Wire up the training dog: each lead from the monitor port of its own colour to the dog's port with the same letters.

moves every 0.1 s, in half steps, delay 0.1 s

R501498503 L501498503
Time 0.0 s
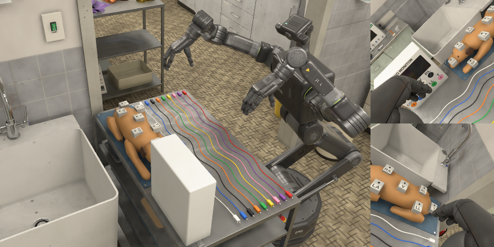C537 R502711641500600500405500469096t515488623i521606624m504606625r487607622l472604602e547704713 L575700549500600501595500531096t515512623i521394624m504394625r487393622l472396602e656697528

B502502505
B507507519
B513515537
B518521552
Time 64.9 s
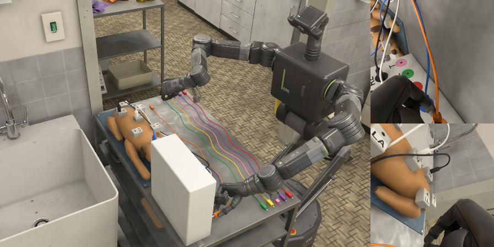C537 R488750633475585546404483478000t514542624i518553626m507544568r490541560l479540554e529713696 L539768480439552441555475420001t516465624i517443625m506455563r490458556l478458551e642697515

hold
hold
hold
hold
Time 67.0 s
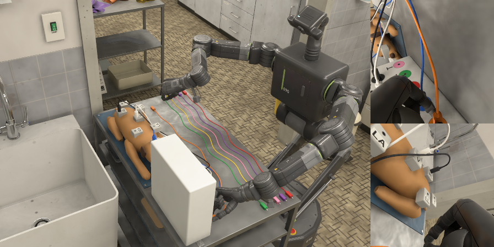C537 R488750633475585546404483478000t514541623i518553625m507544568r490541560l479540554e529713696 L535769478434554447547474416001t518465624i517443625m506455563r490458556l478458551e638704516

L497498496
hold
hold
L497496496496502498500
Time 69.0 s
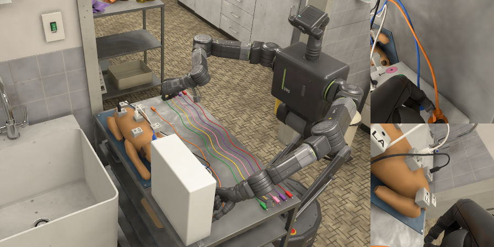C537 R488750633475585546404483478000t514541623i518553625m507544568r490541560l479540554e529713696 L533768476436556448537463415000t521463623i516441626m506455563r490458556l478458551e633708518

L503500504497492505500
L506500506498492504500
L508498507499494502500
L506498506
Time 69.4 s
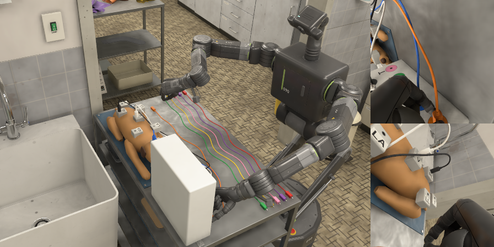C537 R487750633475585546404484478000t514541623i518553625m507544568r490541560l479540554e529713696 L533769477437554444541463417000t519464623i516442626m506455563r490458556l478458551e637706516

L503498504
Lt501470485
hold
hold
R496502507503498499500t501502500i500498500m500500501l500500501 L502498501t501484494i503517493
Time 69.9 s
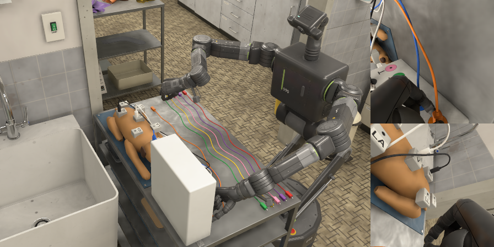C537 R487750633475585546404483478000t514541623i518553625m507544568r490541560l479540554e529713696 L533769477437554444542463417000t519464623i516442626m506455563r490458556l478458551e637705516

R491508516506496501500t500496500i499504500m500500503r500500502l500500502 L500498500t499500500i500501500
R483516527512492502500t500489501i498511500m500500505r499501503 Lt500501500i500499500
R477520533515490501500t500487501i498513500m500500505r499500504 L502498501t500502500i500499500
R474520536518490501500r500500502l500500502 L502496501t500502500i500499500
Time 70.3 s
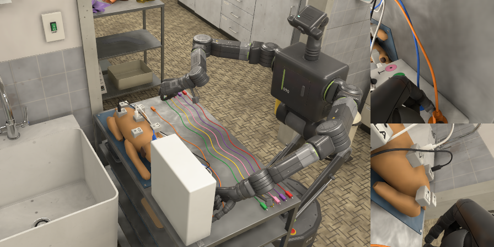C537 R485752637472582550405484473001t514535624i516559626m507544572r490541563l479540556e530713699 L533769477437554444542463417003t519466624i516439626m506455563r490458556l478458551e636706516

R475522537518488501500t500496500i499504500r500500502 L504494505t500502500i500498500
R475522537518488501500r500500501 L514488512t498507500i499493499m500500502r500500503l501502502
R477522538518488501500r500499501l500499501 L523478520t497507500m500501507r500501504l500501503e533480486
R477520538518488501500r500499501 L538462530m500500505r500503504l501502505e551462482
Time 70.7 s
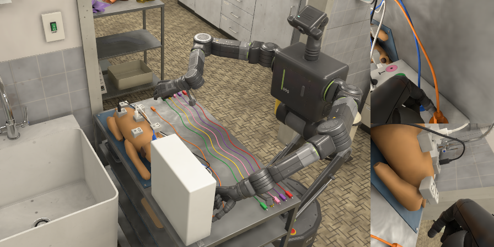C537 R479757644468575557407488464011t515529624i515565626m507544574r490541565l478540558e532714704 L535768478437554444542463417010t518470624i516435625m506455564r490458558l478459552e640703515

R478522536518488501500 L550450541t498502500i500499500m500500503r500502505l500501503e569448483
R479522530517490502500l501500501 L561436551m500501504r500500504e576438487
R481528526517490502500l501500501 L569430558t499500500r500500504l501501503e585442490
R489530517517488502500 L575432559m500500505e590448494
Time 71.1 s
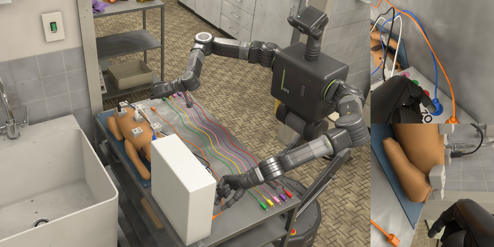C537 R474762651463568564411493456011t515529624i515565626m507544574r490540566l479539559e533715707 L545757487437554444542463417014t516474624i515432625m506457570r490460563l478460556e656691512

R495536509518488501500 L584446559t499498500i499502500r500500502l501500503e592458498
R499530502518488501500 L587456557t500497500i500503500e596472500
R499528497518488501500 L588466552t501487497i502513496m500500498r500500499l500500499e596490500
R501524498513492500500 L574478543t500501500i500501500m500500501r500500501l500500501e582506499
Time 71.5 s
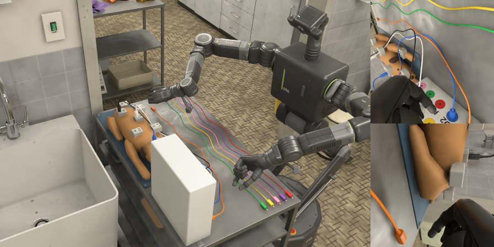C537 R472768653457559569415499448011t514529624i515565626m507544574r490540566l479539559e532718706 L561746499437553444542463417011t515472624i515435625m507456574r490460566l479461559e676685511

R501518498509494500500 L556484531t500490497i501510497m500500499r500500499l500500499e562512500
R503510499506496501500 L530492516t499505502i499494502m500500502r500500501l500500501e532510499
L511496506t500494499i501505499m500500499r500500499l500500499
Lt500506502i499493502m500500501r500500501l500500501
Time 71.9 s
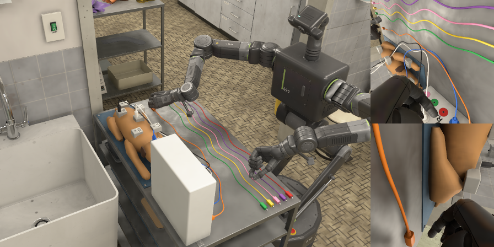C537 R472772653454554571417502445011t514529624i515565626m507544574r490540566l479539559e532719705 L571744504437554444542463417003t515467623i516440624m507456574r490460565l479461559e684686511

Lt500504501i499496501
hold
hold
hold
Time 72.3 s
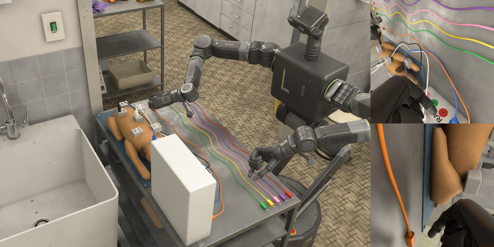C537 R472772653454554571417502445011t514529624i515565626m507544574r490540566l479539559e532719705 L571744504437554444542463417009t515471624i515436625m507456574r490460566l479461559e684686511

R501498503
hold
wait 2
R501504503
R501512503
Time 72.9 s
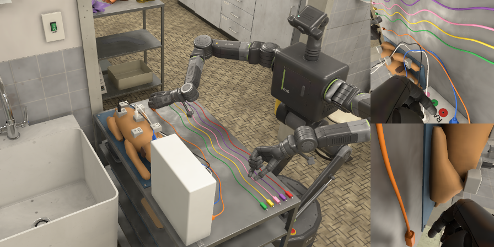C537 R472772653454554571417502445011t514529624i515565626m507544574r490540566l479539559e532719705 L571744504437554444542463417009t515471624i515436625m507456574r490460566l479461559e684686511

R499520502498500499500
R500524500
R501524503
R502522501t500502500i500497500
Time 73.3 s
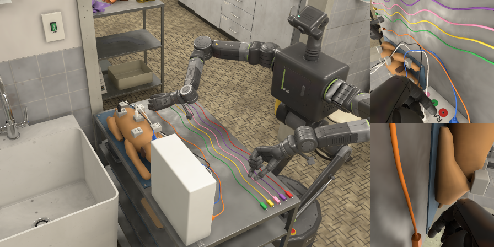C537 R472776653455555570417502445011t514529624i515565626m507544574r490540566l479539559e532721705 L571744504437554444542463417009t515471624i515436625m507456574r490460566l479461559e684686511

R502514501t501505500i501495500
R502508501i501495500
Rt500504500i500495500
Rt500504500i500495500
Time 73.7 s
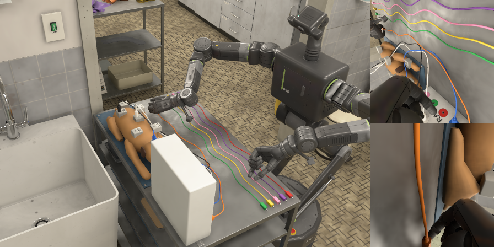C537 R472779653454555570417502445005t515533624i516561626m507544574r490540566l479539559e532721704 L571744504437554444542463417009t515471624i515436625m507456574r490460566l479461559e684686511

Rt500499500i500497500
Rt501511496i502488495m500500499r500500499l500500499
Rt503524490i505476488m500500497r500500497l500500497
Rt504533485i506469483
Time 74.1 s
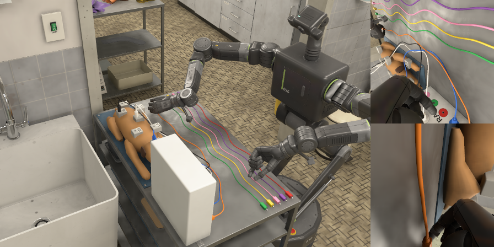C537 R472779653454555570417502445002t515533624i516557625m507544573r490540565l479539559e532721704 L571744504437554444542463417009t515471624i515436625m507456574r490460566l479461559e684686511

Ri506470484m500500497r500500497
Rm500500497r500500497l501501498
Rm500500497l501501498
R502492501m500500497r500500497l501501498
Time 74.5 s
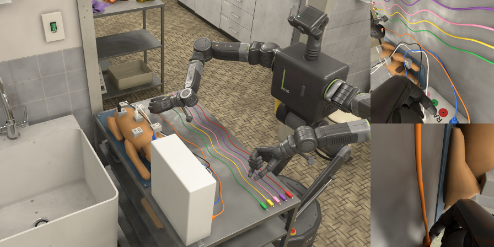C537 R472779653454555570417502445001t515535624i516557625m507544569r490540562l479540556e532721704 L571744504437554444542463417009t515471624i515436625m507456574r490460566l479461559e684686511

R502478501m500500497r500500497l500500498
R501460498496502500500
R503442495491506500500t505531485m500500497r500501497l500500498
R512432479481510501500
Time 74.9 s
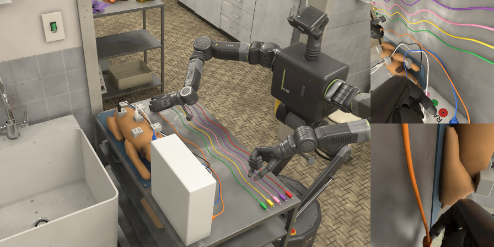C537 R472774653455556570416501445001t515535624i516557625m507544566r490540559l479540553e532719706 L571744504437554444542463417009t515471624i515436625m507456574r490460566l479461559e684686511

R522434455474516502500
R531440435468520501500m500501498r500501499l500501499
R536446426468522501500 L502498501
R539448425467520502500
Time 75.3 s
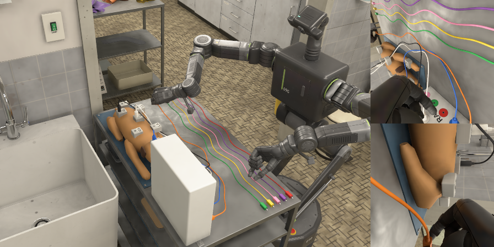C537 R477762643462569562411491456001t515535623i516557625m507545564r490541557l478541552e530716699 L571744504437554444542463417009t515471624i515436625m507456574r490460566l479461559e684686511

R540450424467520502500r499501499e489474446
R540448424465520501500e490454435
R539448425466522500500e494438435
R541450425465522501500e498442433
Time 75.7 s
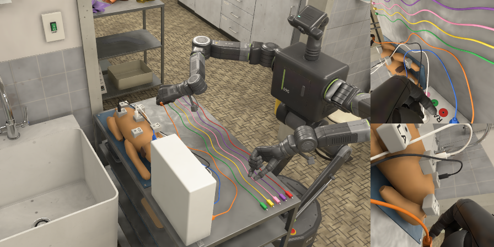C537 R484753627470582549406481473001t515535623i516557625m507545563r490542556l478542551e528708687 L571744504437554444542463417009t515471624i515436625m507456574r490460566l479461559e684686511

R539450425467520502500e502448437
R539452425468520501500e506452439
R537450424465520501500e510454437
R536456422465520501500e510468435
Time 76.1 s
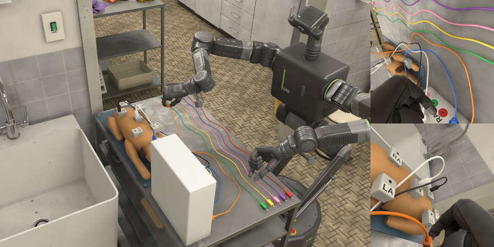C537 R492744610475591533403476492001t515535623i516557625m507545563r490542556l478542551e529698674 L571744504437554444542463417009t515471624i515436625m507456574r490460566l479461559e684686511

R530464421465520501500e514468433
R524472415466522500500
R517476411467520502500
R513488409467520502500
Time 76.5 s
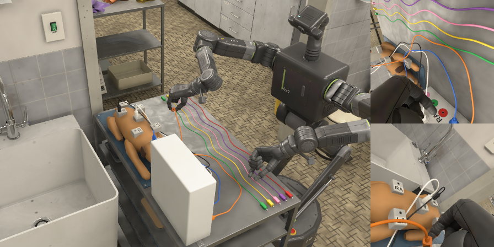C537 R498737592477596514404476513001t515535623i516557625m507545563r490542556l478542551e532694660 L571744504437554444542463417009t515471624i515436625m507456574r490460566l479461559e684686511

R506496410465520501500
R500502409465520501500
R495508409465520501500
R495510409465520501500
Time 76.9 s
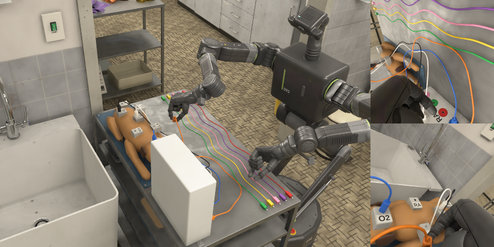C537 R499737572477597494407480532001t515535623i516557625m507545563r490542556l478542551e537697645 L571744504437554444542463417009t515471624i515436625m507456574r490460566l479461559e684686511

R492514414467520502500
R490520422466520504500
R487532436464520503500
R483542452464520503500
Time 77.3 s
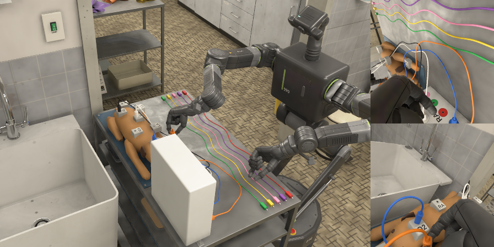C537 R497741554473593475414488549001t515535623i516557625m507545563r490542556l478542551e544703631 L571744504437554444542463417009t515471624i515436625m507456574r490460566l479461559e684686512

R480550466465520501500
R481548476470518502500
R485536485476514503500
R493522492483510502500
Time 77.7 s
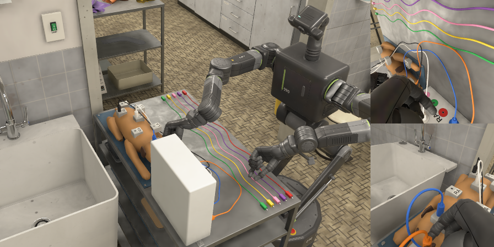C537 R492750546468585459421500561001t515535623i516557625m507545563r490542556l478542551e547710627 L571744504437554444542463417009t515471624i515436625m507456574r490460566l479461559e684686512

hold
hold
Rt506531485r500501500
hold
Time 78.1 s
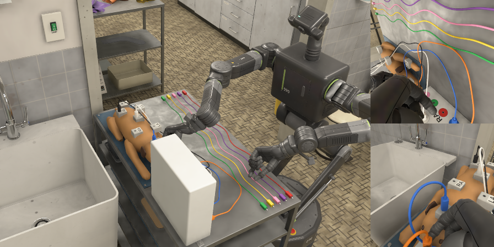C537 R492752545466583455423503564001t515535623i516557625m507545563r490542556l478542551e547711627 L571744504437554444542463417009t515471624i515436625m507456574r490460566l479461559e684686512

hold
hold
R500498504
R497498505
hold
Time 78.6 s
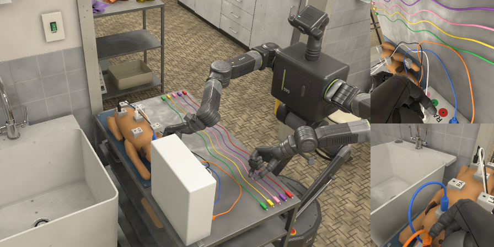C537 R492752545466583456423503564001t515535624i516557625m507545563r490543556l478542551e547711627 L571744504437554444542463417009t515471624i515436625m507456574r490460566l479461559e684686512

hold
hold
R500498500
R497500494501500503500
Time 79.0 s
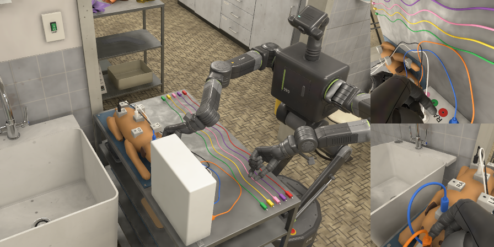C537 R491753545466583456423503564001t515535624i516557625m507545563r490543556l478542551e547712627 L571744504437554444542463417009t515471624i515436625m507456574r490460566l479461559e684686512

R493504487
R493506485503500504500
R494508490
R499510497501500503500t504531485i506468483
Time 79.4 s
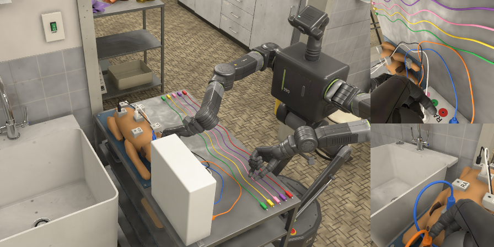C537 R490754541464583457423500564001t515535624i516557625m507545563r490543556l478542551e551713621 L571744504437554444542463417009t515471624i515436625m507456574r490460566l479461559e684686512

R500510504
R500510504
R501506503501500503500
R504506502
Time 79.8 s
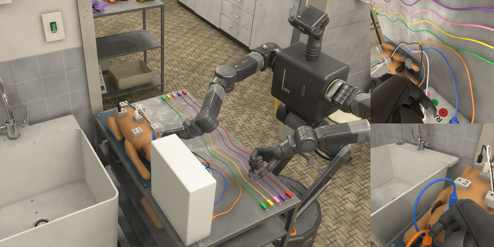C537 R489756542463582457423499564001t515535623i516557625m507545563r490543556l478542551e552714621 L571744504437554444542463417009t515471624i515436625m507456574r490460566l479461559e684686512

R501506503
R501506503502500501500
hold
hold
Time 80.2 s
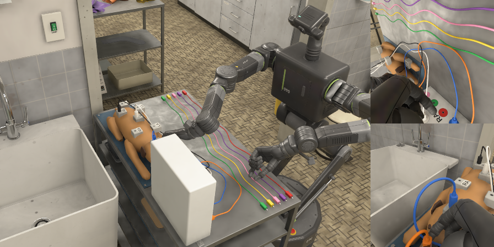C537 R490756541462582458423497564001t515535623i516557625m507545563r490543556l478542551e552714621 L571744504437554444542463417009t515471624i515436625m507456574r490460566l479461559e684686511

hold
R498506504498496495500
R497508505498492492500
R498516504501488494500
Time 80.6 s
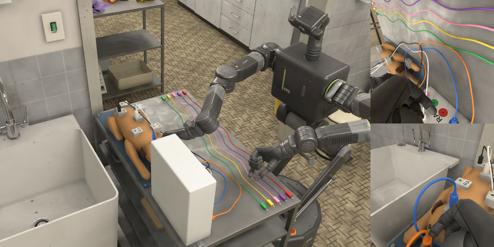C537 R489756542465583456421499562001t515535623i516557625m507545563r490543556l478542551e551714622 L571744504437554444542463417009t515471624i515436625m507456574r490460566l479461559e684686511

R499524502504488497500
R500530500507488499500
R500532500510488499500
R499532497512492495500
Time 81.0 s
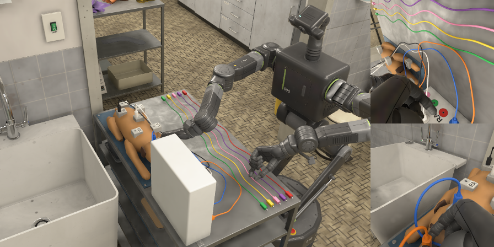C537 R489758542468584456417497555001t518536623i516558625m507545563r490543556l478542551e549715624 L571744504437554444542463417009t515471624i515436625m507456574r490460566l479461559e684686511

R500532496513496493500
R502526496508500502500
R505526498500500509500
R504526505490500506500
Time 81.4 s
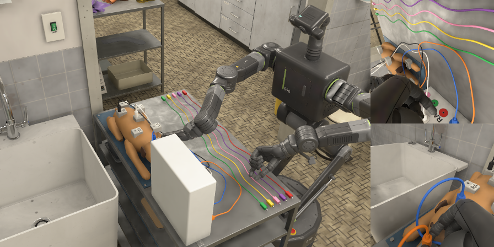C537 R489759541466585460416492554000t518536623i516558625m507545563r490543556l478542551e551715622 L572744504437554444542463417009t515471624i515436625m507456574r490460566l479461559e683686511

R502526505485498499500
R498524504492500489500
R496522500503500486500
R496520498
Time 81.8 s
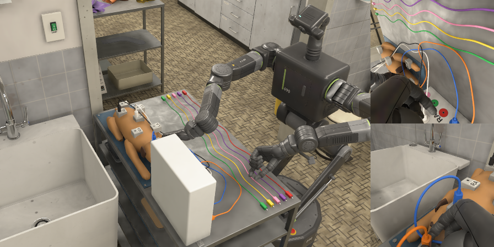C537 R489759542468583455416498554001t519535623i516557625m507545563r490543556l478542551e548715625 L571744504437554444542463417009t515471624i515436625m507456574r490460566l479461559e684686511

R498516499505500496500
R499510502499500497500
R499502502496500495500
R498494504494500494500
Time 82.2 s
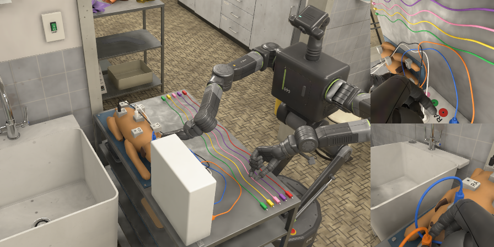C537 R489758542470584455416499554001t518535623i516557625m507545563r490543556l478542551e548715625 L571744504437554444542463417009t515471624i515436625m507456574r490460566l479461559e684686511

R498488504494500494500
hold
R501494503
hold
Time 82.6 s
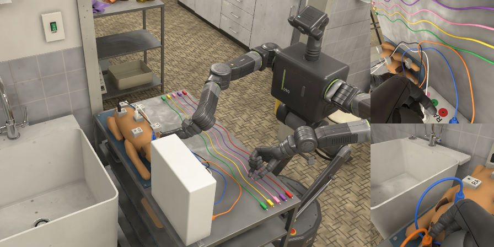C537 R489758542472584453416502554001t516535623i516558625m507545563r490543556l478542551e547714627 L571744504437554444542463417009t515471624i515436625m507456574r490460566l479461559e684686512

hold
hold
R501496503t503531486 L501498503503500506500
R501498503t501522491i504477489m500500502r500499502l500499501 L501498503511500513500e524540490
Rt500505498i501495497m500499503r501496504l501498503 L504500502518500521500
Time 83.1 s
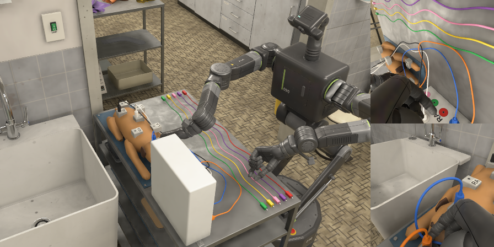C537 R489758542472584453416502554001t516535624i516557625m507545563r490543556l478542551e547714627 L571744504435553445543466416009t515471624i515436625m507456574r490460566l479461559e686689511

R503498504t499493501i499508500m499499509r500498508l501498507 L504500500522500526500
R502496505t499491501i498510500m499500506r500499507 L504500500525498530500
R502492508t499490501i498510500m500500503 L504498502524494531500
R504484514t499495500i498506500m500500502r500500502l500500502 L505500503523490529500
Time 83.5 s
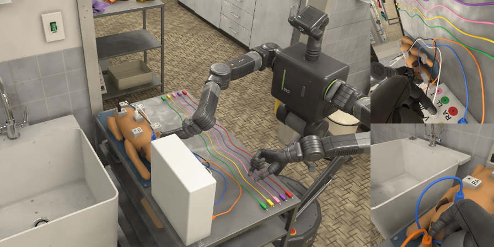C537 R489758542472583453416502554011t515529624i516565625m506544571r490540564l479539558e546714627 L571744503427549453548488413010t515471624i515436625m507456574r490460566l479461559e693701509

R510474519t500499500i500501500m500500502r500500502 L504498505523488529500
R513458530506496501500r500500501l500500501 L504498505524484527500
R515446543513492500500m500500502 L504500505522480526500
R510444565523488499500 L504500505522478523500
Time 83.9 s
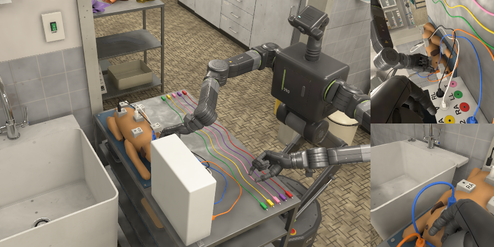C537 R491751546472584454415500553016t515526624i515568625m506544572r490540566l479539559e542709634 L572744503423542453557512419010t515471624i515436625m507456574r490460566l479461559e698711510

R503454582529484497500 L506500506520476522500
R496464596533482498500m500500501 L506498506519472520500
R493470601535482499500t500503500i500498500 L505498507518472517500
R491472604535482499500 L503498506517470514500
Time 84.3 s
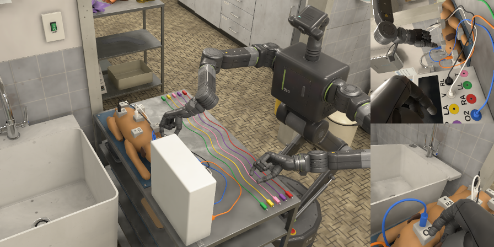C537 R492743563477592470410491542015t515526624i516568625m506544574r490540566l479539559e535701648 L573744503426539444567532433010t515471624i515436625m507456574r490460566l479461559e701716511

R491474604532482499500t501514497i501488497m500500498r500500498l500500498 L504500505517468511500
R493478605532482499500t500501500i500499500m500500501r500500501l501500500 L504500505517466507500
R491484604533484498500t501511497i501490497m500500499r500500499l500500499 L506500506514464503500
R492494607535484499500t499494501i499504501m500500501r500500501l500500501e488490576 L507502504513462500500
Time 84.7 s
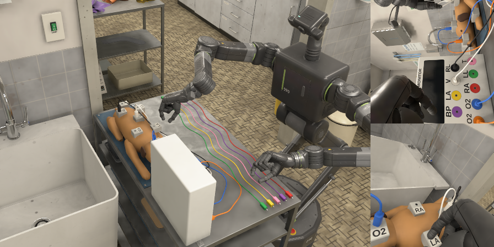C537 R491739585480597489405483527004t516534623i516562624m506544573r490540566l479539559e531696664 L575745503438542434577544454010t515471624i515436625m507456574r490460566l479461559e698716510

R492504607535482499500i499503501m500500501e490498577 L505504503513462498500
R493514605534482500500 L505502503511462497500
R492520603532482499500 L505502503508464493500
R492528603533482498500 L505504503508464489500
